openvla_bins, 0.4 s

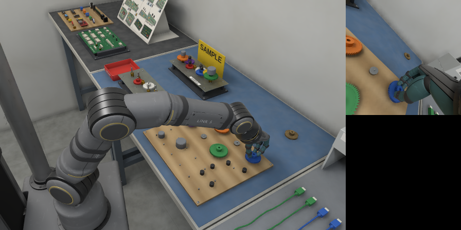R 245 116 873, -1 77 63, 89 -28 36, 12, tips 13 26 105, 20 51 106, 6 52 106. Base. Camera 669, 1 -77 -64

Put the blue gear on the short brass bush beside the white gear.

128 128 128 128 128 128 0 129 133 126 128 127 127 128 127 127 128 128 128
